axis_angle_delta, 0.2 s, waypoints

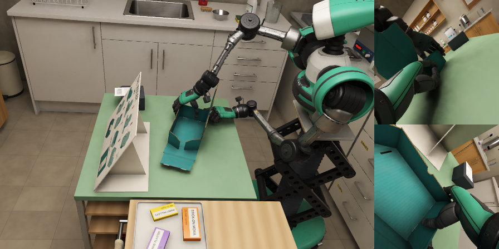R 562 -77 843, -10 -20 -97, 99 6 -12, 75, tips 30 6 125, 21 96 125, 4 94 125, -13 97 122, -26 88 110. L 459 -83 796, 61 15 -77, -75 -19 -63, 0, tips 33 -78 94, 32 -110 121, 6 -41 64, -10 -37 59, -22 -37 54. Base. Camera 572 1133 1683, -1 -80 -60, -99 -5 9

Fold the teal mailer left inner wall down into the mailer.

right position: 0.0 -0.2 -0.1; rotation: -0.04 0.02 1.00 4.9; gripper: 7.9; thumb: -1.5 -0.5 0.0; index: 0.0 -0.2 0.0; middle: 0.0 0.0 0.0; little: -0.1 0.3 -0.1
left position: 0.3 0.2 -0.2; rotation: -0.05 0.11 0.99 6.5; thumb: 0.0 0.0 0.0; index: -1.2 0.0 0.0; middle: 0.0 0.0 0.1; ring: 0.0 0.0 0.0; little: 0.0 0.0 0.0
base: 0.0 0.0 0.0
